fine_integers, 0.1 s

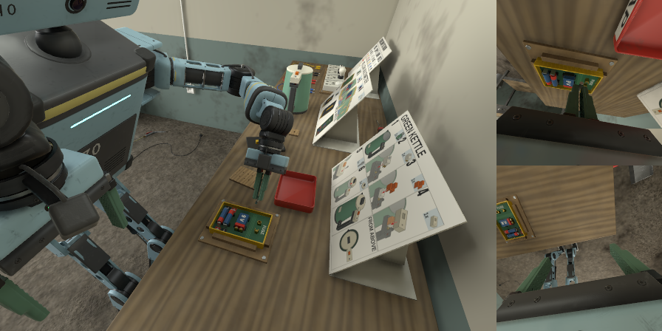R 381 -281 286, 1 0 -100, 0 -100 0, 110. L 510 86 83, -2 -59 -81, 100 -5 1, 5. Base. Camera 611 -370 560, -22 75 -63, 95 31 4
38138,-28097,28556,-31368,4,-125,11000,51032,8577,8331,19143,18089,-6076,468,0,0,0

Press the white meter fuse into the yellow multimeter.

38135,-28103,28560,-31358,6,-130,11000,52586,4205,7431,18787,18384,-5958,0,-6,-5,-1
